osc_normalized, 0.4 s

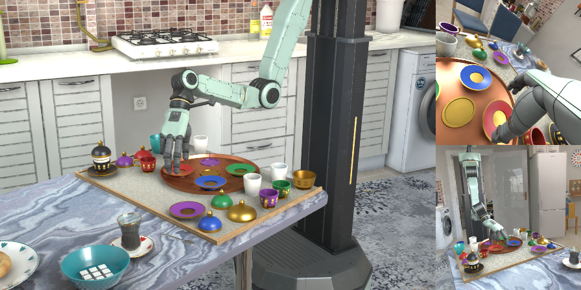R 639 118 63, 1 1 -100, 74 68 2, 103, tips 19 -5 149, 31 117 150, 8 117 150, -13 48 79. Base. Camera 1379 1518 671, -50 -80 -33, -85 53 0

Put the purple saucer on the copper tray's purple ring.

[0.236, 0.529, 0.048, 0.004, 0.004, -0.163, -0.80, 0.000, 0.000, 0.000, 0.000, 0.000, 0.000, 0.000, 0.000, 0.000, 0.000, 0.000, 0.000, 0.000, 0.000, 0.000]
